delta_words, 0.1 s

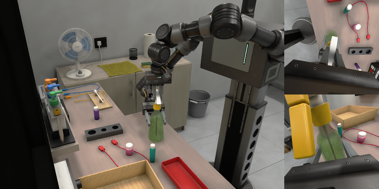R 69 656 989, 16 30 -94, -99 0 -16, 66. L 69 518 993, 0 100 0, -99 0 -12, 17. Base. Camera 752, 0 45 89, 100 0 0

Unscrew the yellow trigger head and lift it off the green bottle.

R right 0 cw 2 close 2 L right 0 ccw 27 close 5 B500500500
